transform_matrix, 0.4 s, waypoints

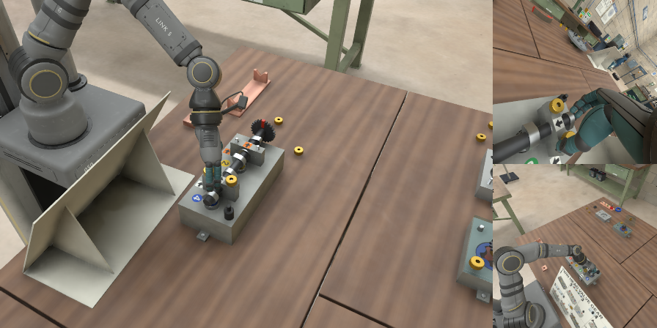R 488 21 977, 0 0 -100, 51 -86 0, 47, tips 9 4 104, 17 64 105, 3 64 106. Base. Camera 836 -502 1635, -33 63 -70, 88 47 0
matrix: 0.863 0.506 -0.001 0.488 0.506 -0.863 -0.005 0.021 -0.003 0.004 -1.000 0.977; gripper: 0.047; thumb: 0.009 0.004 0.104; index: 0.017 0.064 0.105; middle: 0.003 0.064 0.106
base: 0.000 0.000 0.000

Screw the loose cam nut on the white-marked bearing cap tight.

matrix: 0.864 0.503 0.005 0.467 0.503 -0.864 0.011 0.004 0.009 -0.007 -1.000 0.976; gripper: 0.032; thumb: 0.016 0.020 0.104; middle: 0.003 0.064 0.105
